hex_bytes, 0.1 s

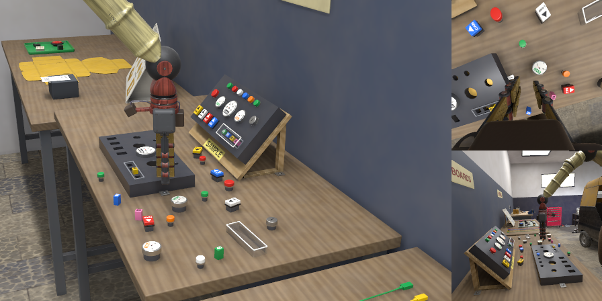R -137 601 1309, 0 100 1, 9 1 -100, 31. Camera 1545, 1 38 93, 100 -2 0

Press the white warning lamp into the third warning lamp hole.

85B9667FF800800800C3F
